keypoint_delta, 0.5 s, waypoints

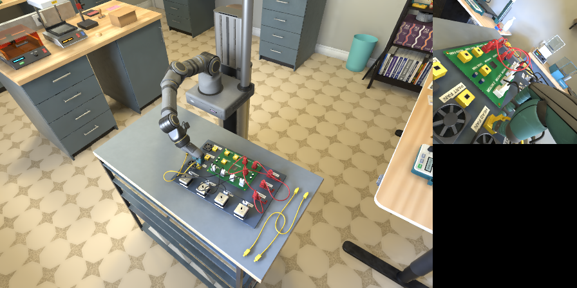R -118 862 692, 4 100 -3, 80 -5 -60, 0, tips 13 31 104, 14 48 105, 5 38 52. Base. Camera 1758, -4 73 68, 100 5 0

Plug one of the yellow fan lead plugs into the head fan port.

R500507500498500500498500500t504528486i506471484m500500500 B500500500
